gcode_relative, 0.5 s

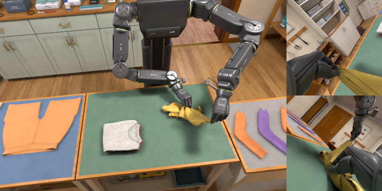R 471 109 824, 52 23 -82, 75 34 57, 0, tips 13 32 106, 14 45 106, 5 37 62, -8 34 56, -18 33 50. L 661 142 976, 19 -9 -98, -89 41 -21, 0, tips 14 -34 105, 15 -46 106, 5 -38 53, -9 -36 47, -18 -35 43. Base. Camera 1080 -178 1695, -64 3 -77, 9 99 -4

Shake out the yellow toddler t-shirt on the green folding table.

T1 G91 G1 X-1.7 Y-2.6 Z10.1 A-0.1 B0.3 C0.0 S0.0
T1 M100 (thumb) 1.3 15.1 -7.1
T1 M100 (index) 3.1 -15.1 -7.7
T1 M100 (middle) 0.0 0.1 -4.9
T1 M100 (ring) 0.2 -0.1 -4.9
T1 M100 (little) 1.4 0.0 -3.6
